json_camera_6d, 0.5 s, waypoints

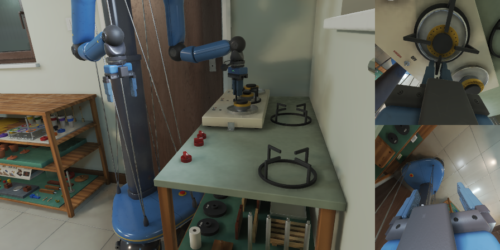R -254 -113 1033, 7 94 32, -73 27 -63, 94. L 244 -157 1282, 7 94 32, 44 26 -86, 18. Base. Camera 384, -7 -94 -32
{"right": {"position": [-0.254, -0.113, 1.033], "rotation": [0.680, 0.193, -0.708, -0.730, 0.269, -0.628], "gripper": 0.094}, "left": {"position": [0.244, -0.157, 1.282], "rotation": [0.896, -0.199, 0.397, 0.439, 0.260, -0.860], "gripper": 0.018}, "base": [0.000, 0.000, 0.000]}

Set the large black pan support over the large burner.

{"right": {"position": [-0.254, -0.113, 1.033], "rotation": [0.680, 0.192, -0.708, -0.730, 0.269, -0.628], "gripper": 0.094}, "left": {"position": [0.256, -0.192, 1.251], "rotation": [0.896, -0.204, 0.395, 0.439, 0.260, -0.860], "gripper": 0.024}, "base": [0.000, 0.000, 0.000]}
